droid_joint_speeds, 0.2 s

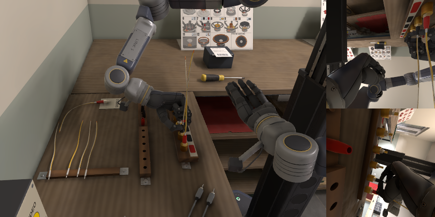R joints 13 77 -121 64 -27 90 -18, 309 16 59, -44 75 -50, -86 -50 0, 0, tips 16 36 106, 19 56 107, 6 44 66, -9 40 58, -21 39 53. L joints -41 -50 30 125 114 -75 116, 204 33 196, 34 -82 46, 48 57 66, 0, tips 15 -41 123, 22 -51 126, 4 -50 125, -12 -51 122, -27 -53 109. Torso joints 629. Base. Camera 466 542 493, -14 -82 -56, -99 15 3

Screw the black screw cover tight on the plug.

[1.09, -0.05, -0.07, 1.09, 0.16, -1.44, 0.58, 1.00, 0.000, 0.000, 0.000, 0.000, 0.000, 0.000, 0.000, 0.000, -0.005, 0.001, 0.003, -0.006, -0.002, 0.006, -0.006, 0.00, 0.00, 0.00, 0.00, 0.00, 0.00, 0.01, 1.00, 0.000, 0.000, 0.000, 0.000, 0.000, 0.000, 0.000, 0.000, 0.000, 0.000, 0.000, 0.000, 0.000, 0.000, 0.000, 0.000, 0.000, 0.000, 0.00]
